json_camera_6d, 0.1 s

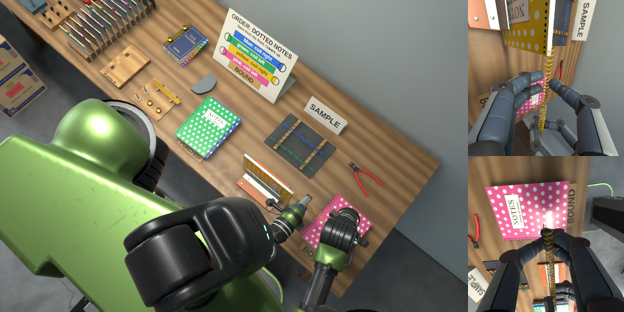R 307 226 1184, 1 34 94, -68 69 -25, 0, tips 0 0 141, 12 0 145, -12 1 145. L 214 147 1192, 46 -25 85, 49 -73 -48, 8, tips 0 12 145, 12 -12 146, -12 -13 146. Base. Camera 1336, -1 -35 -94
{"right": {"position": [0.307, 0.226, 1.184], "rotation": [0.735, 0.635, -0.238, -0.678, 0.692, -0.249], "gripper": 0.000, "thumb": [0.000, 0.000, 0.141], "index": [0.012, 0.000, 0.145], "middle": [-0.012, 0.001, 0.145]}, "left": {"position": [0.214, 0.147, 1.192], "rotation": [-0.739, -0.640, 0.210, 0.492, -0.726, -0.481], "gripper": 0.008, "thumb": [0.000, 0.012, 0.145], "index": [0.012, -0.012, 0.146], "middle": [-0.012, -0.013, 0.146]}, "base": [0.000, 0.000, 0.000]}

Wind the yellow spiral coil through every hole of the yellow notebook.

{"right": {"position": [0.307, 0.226, 1.184], "rotation": [0.735, 0.635, -0.237, -0.678, 0.692, -0.249], "gripper": 0.000, "thumb": [0.000, 0.015, 0.132], "index": [0.012, -0.014, 0.137], "middle": [-0.012, -0.014, 0.136]}, "left": {"position": [0.215, 0.145, 1.191], "rotation": [-0.731, -0.647, 0.216, 0.637, -0.761, -0.123], "gripper": 0.000, "thumb": [0.000, 0.004, 0.142], "index": [0.012, -0.006, 0.144], "middle": [-0.012, -0.007, 0.144]}, "base": [0.000, 0.000, 0.000]}
